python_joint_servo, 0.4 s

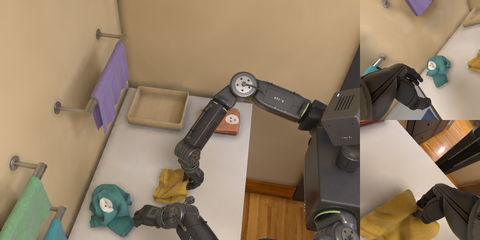R joints 105 17 -125 86 116 -66 -128, 521 -79 878, 47 3 -88, -88 -7 -47, 0, tips 13 29 104, 18 42 105, 3 41 106, -11 39 102, -24 40 92. L joints 115 47 -120 105 65 -43 58, 597 170 1003, 13 -4 -99, -96 26 -14, 40, tips 13 -13 105, 18 -65 106, 3 -66 106, -11 -66 102, -23 -68 92. Torso joints 694. Base. Camera 395 707 2121, 13 -65 -75, -98 -19 0
right.servo_j([1.826, 0.299, -2.185, 1.508, 2.016, -1.160, -2.229])
right.gripper.move(0.000)
right.move_thumb(0.013, 0.029, 0.104)
right.move_index(0.018, 0.042, 0.105)
right.move_middle(0.003, 0.041, 0.106)
right.move_ring(-0.011, 0.039, 0.102)
right.move_little(-0.024, 0.040, 0.092)
left.servo_j([2.004, 0.822, -2.101, 1.835, 1.134, -0.748, 1.011])
left.gripper.move(0.040)
left.move_thumb(0.013, -0.013, 0.105)
left.move_index(0.018, -0.065, 0.106)
left.move_middle(0.003, -0.066, 0.106)
left.move_ring(-0.011, -0.066, 0.102)
left.move_little(-0.023, -0.068, 0.092)
torso.move(0.694)
base.move(0.000, 0.000, 0.000)

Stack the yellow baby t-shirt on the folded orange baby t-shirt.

right.servo_j([1.963, 0.336, -2.181, 1.613, 2.014, -1.142, -2.125])
right.move_thumb(0.017, 0.063, 0.086)
right.move_index(0.015, 0.022, 0.094)
right.move_middle(0.005, 0.030, 0.100)
right.move_ring(-0.010, 0.039, 0.102)
right.move_little(-0.023, 0.040, 0.092)
left.servo_j([2.000, 0.821, -2.102, 1.835, 1.128, -0.746, 1.016])
left.gripper.move(0.041)
left.move_little(-0.023, -0.067, 0.092)
torso.move(0.696)
